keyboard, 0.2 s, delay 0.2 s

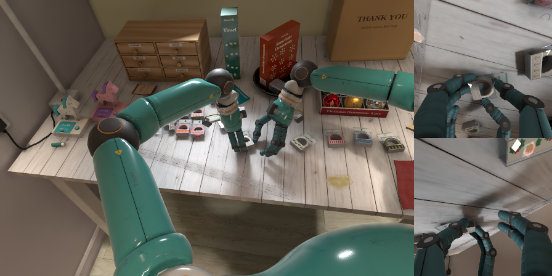R 73 675 528, -53 76 -37, 36 -20 -91, 50, tips 0 -33 144, 12 34 146, -12 34 146. L 12 675 552, 18 98 0, -2 0 100, 35, tips 0 27 145, 12 -20 145, -12 -29 147. Camera 697, -10 76 64, 99 13 0

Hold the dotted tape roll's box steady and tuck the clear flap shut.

R> d10 r10 w4 z6 L> a1 x15
